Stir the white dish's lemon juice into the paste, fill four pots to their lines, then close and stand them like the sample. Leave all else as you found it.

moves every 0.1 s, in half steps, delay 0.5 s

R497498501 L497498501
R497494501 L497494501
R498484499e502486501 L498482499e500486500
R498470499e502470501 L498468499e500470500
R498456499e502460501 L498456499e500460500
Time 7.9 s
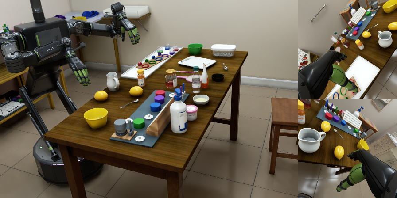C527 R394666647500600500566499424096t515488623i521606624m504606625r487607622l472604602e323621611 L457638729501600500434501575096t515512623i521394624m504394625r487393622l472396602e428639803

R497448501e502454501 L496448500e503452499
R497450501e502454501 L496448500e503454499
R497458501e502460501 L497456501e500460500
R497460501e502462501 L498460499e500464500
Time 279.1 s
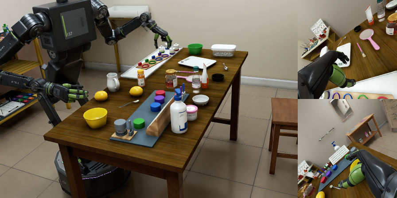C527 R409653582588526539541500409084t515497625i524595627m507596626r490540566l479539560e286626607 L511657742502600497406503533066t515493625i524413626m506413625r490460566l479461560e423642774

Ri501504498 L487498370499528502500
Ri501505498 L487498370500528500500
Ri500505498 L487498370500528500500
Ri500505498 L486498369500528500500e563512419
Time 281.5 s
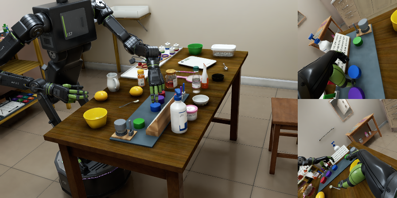C527 R409653582588526539541500409083t515497625i524595627m507596626r490540566l479539560e286626607 L494674590500600501490499599066t515493625i524413626m506413625r490460566l479461560e466633684

Ri501505498
Ri501505498
Ri500505498
Ri500504498
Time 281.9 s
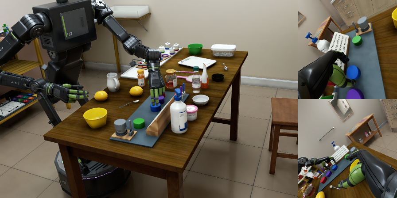C527 R409653582588526539541500409083t515497625i523595627m507596626r490540566l479539560e286626607 L494676590500600501490499599066t515493625i524413626m506413625r490460566l479461560e466633683

Ri500504498 L499498506
Ri500504498 L499498509
Ri500504498
Ri501504498
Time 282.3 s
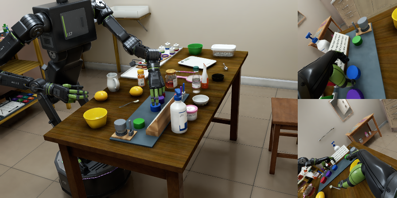C527 R409653582588526539541500409084t515497625i524595627m507596626r490540566l479539560e286626607 L494676590500600500490500599066t515493625i524413626m506413625r490460566l479461560e465633683

Ri501504498
Ri501504498
Ri500504498 L499498502
Ri500504498
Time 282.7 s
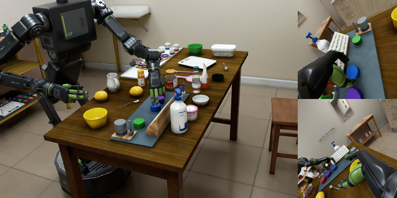C527 R409653582588526539541500409084t515497625i523595627m507596626r490540566l479539560e286626607 L494676591500600501490500599066t515493625i524413626m506413625r490460566l479461560e466634684

Ri500505498
Ri500505498
Ri500505498
Ri501504498
